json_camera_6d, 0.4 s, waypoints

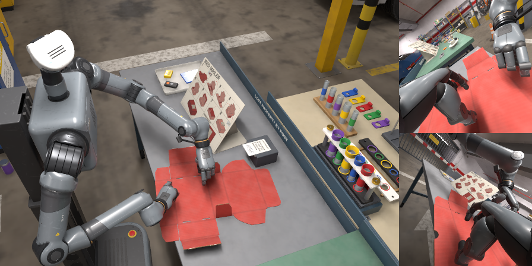R -128 278 1558, 15 39 91, 35 -88 32, 30, tips 18 14 108, 27 78 109, 6 44 75, -13 41 66. L 15 186 1568, -1 75 66, -34 -62 70, 35, tips 17 -11 124, 27 -81 125, 6 -44 74, -13 -40 66. Base. Camera 1353, 0 -70 -71
{"right": {"position": [-0.128, 0.278, 1.558], "rotation": [-0.926, -0.265, 0.268, 0.346, -0.882, 0.321], "gripper": 0.030, "thumb": [0.018, 0.014, 0.108], "index": [0.027, 0.078, 0.109], "middle": [0.006, 0.044, 0.075], "ring": [-0.013, 0.041, 0.066]}, "left": {"position": [0.015, 0.186, 1.568], "rotation": [-0.940, 0.218, -0.264, -0.342, -0.625, 0.702], "gripper": 0.035, "thumb": [0.017, -0.011, 0.124], "index": [0.027, -0.081, 0.125], "middle": [0.006, -0.044, 0.074], "ring": [-0.013, -0.040, 0.066]}, "base": [0.000, 0.000, 0.000]}

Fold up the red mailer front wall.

{"right": {"position": [-0.185, 0.284, 1.577], "rotation": [-0.928, -0.264, 0.264, 0.343, -0.882, 0.322], "gripper": 0.030, "thumb": [0.017, 0.014, 0.108], "index": [0.026, 0.077, 0.109], "middle": [0.006, 0.044, 0.075], "ring": [-0.013, 0.041, 0.066]}, "left": {"position": [0.000, 0.245, 1.587], "rotation": [-0.963, 0.138, -0.230, -0.260, -0.692, 0.673], "gripper": 0.039, "thumb": [0.017, -0.008, 0.124], "index": [0.027, -0.083, 0.125], "middle": [0.006, -0.044, 0.075], "ring": [-0.013, -0.040, 0.067]}, "base": [0.000, 0.000, 0.000]}
